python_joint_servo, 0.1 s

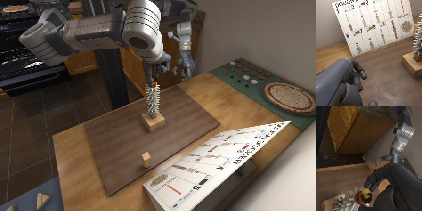R joints 7 92 -70 42 115 -106 -88, 521 -10 283, 0 1 -100, -67 74 1, 35, tips 15 22 124, 24 71 125, 7 72 125, -10 40 66, -21 39 59. L joints 80 80 -101 120 63 -44 56, 439 192 158, 0 -41 -91, -100 0 0, 30, tips 16 -16 107, 16 -78 108, 6 -44 74, -10 -40 66, -22 -39 59. Torso joints 588. Base. Camera 878 -225 584, -57 39 -72, 55 84 2
right.servo_j([0.117, 1.605, -1.228, 0.732, 2.010, -1.853, -1.527])
right.gripper.move(0.035)
right.move_thumb(0.015, 0.022, 0.124)
right.move_index(0.024, 0.071, 0.125)
right.move_middle(0.007, 0.072, 0.125)
right.move_ring(-0.010, 0.040, 0.066)
right.move_little(-0.021, 0.039, 0.059)
left.servo_j([1.389, 1.393, -1.759, 2.097, 1.091, -0.774, 0.979])
left.gripper.move(0.030)
left.move_thumb(0.016, -0.016, 0.107)
left.move_index(0.016, -0.078, 0.108)
left.move_middle(0.006, -0.044, 0.074)
left.move_ring(-0.010, -0.040, 0.066)
left.move_little(-0.022, -0.039, 0.059)
torso.move(0.588)
base.move(0.000, 0.000, 0.000)

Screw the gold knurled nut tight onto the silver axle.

right.servo_j([0.117, 1.606, -1.229, 0.734, 2.009, -1.851, -1.525])
right.gripper.move(0.033)
right.move_thumb(0.015, 0.024, 0.124)
right.move_index(0.024, 0.069, 0.125)
right.move_middle(0.007, 0.070, 0.125)
left.move_middle(0.006, -0.044, 0.073)
left.move_ring(-0.010, -0.041, 0.065)
left.move_little(-0.021, -0.039, 0.059)
